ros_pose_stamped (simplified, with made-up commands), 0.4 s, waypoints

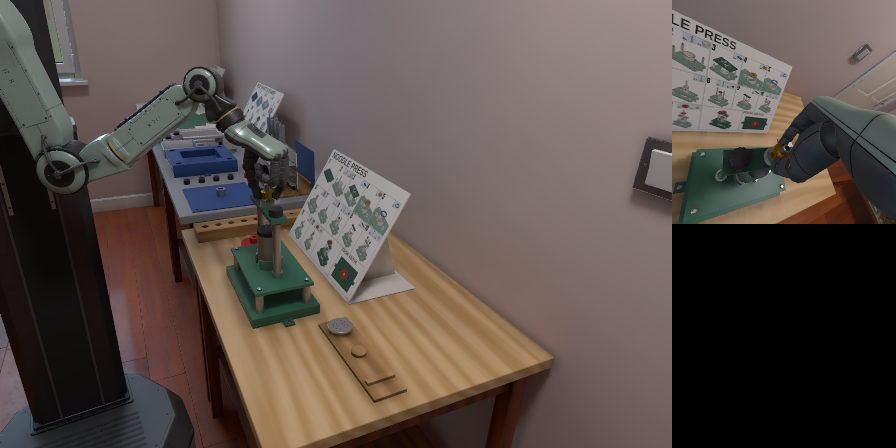R 304 472 1027, 0 0 -100, 65 76 0, 13, tips 19 33 149, 22 75 150, 8 54 85, -14 50 75. Base. Camera 1246 85 1397, -78 47 -40, 51 86 3
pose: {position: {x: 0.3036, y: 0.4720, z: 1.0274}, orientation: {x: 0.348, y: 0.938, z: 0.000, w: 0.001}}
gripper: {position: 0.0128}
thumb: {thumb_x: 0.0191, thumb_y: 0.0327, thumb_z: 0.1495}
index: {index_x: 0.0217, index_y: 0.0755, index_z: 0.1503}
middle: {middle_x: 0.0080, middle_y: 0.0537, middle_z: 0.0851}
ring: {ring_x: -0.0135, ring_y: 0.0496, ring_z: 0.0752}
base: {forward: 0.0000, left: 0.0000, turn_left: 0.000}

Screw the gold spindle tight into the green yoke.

pose: {position: {x: 0.3021, y: 0.4730, z: 1.0278}, orientation: {x: 0.348, y: 0.938, z: -0.001, w: 0.001}}
gripper: {position: 0.0195}
thumb: {thumb_x: 0.0155, thumb_y: 0.0286, thumb_z: 0.1488}
index: {index_x: 0.0248, index_y: 0.0809, index_z: 0.1503}
middle: {middle_x: 0.0080, middle_y: 0.0536, middle_z: 0.0842}
ring: {ring_x: -0.0135, ring_y: 0.0496, ring_z: 0.0753}
